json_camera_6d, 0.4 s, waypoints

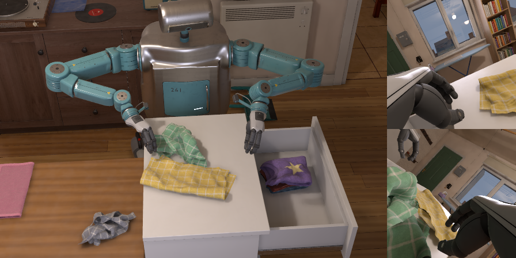R -159 73 1994, 30 94 17, 40 4 -92, 30, tips 15 24 125, 22 69 126, 4 69 126. L 196 69 1919, -28 92 27, -16 -32 93, 23, tips 15 -28 124, 21 -65 125, 4 -66 125. Base. Camera 1600, -2 -76 -65
{"right": {"position": [-0.159, 0.073, 1.994], "rotation": [0.864, -0.349, 0.363, 0.400, 0.040, -0.916], "gripper": 0.030, "thumb": [0.015, 0.024, 0.125], "index": [0.022, 0.069, 0.126], "middle": [0.004, 0.069, 0.126]}, "left": {"position": [0.196, 0.069, 1.919], "rotation": [-0.946, -0.220, -0.238, -0.161, -0.319, 0.934], "gripper": 0.023, "thumb": [0.015, -0.028, 0.124], "index": [0.021, -0.065, 0.125], "middle": [0.004, -0.066, 0.125]}, "base": [0.000, 0.000, 0.000]}

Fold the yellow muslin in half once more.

{"right": {"position": [-0.158, 0.100, 1.994], "rotation": [0.886, -0.310, 0.346, 0.371, 0.025, -0.928], "gripper": 0.030, "thumb": [0.015, 0.024, 0.125], "index": [0.022, 0.069, 0.126], "middle": [0.004, 0.069, 0.125]}, "left": {"position": [0.196, 0.069, 1.919], "rotation": [-0.946, -0.220, -0.238, -0.160, -0.319, 0.934], "gripper": 0.023, "thumb": [0.016, -0.028, 0.124], "index": [0.021, -0.065, 0.125], "middle": [0.004, -0.065, 0.125]}, "base": [0.000, 0.000, 0.000]}
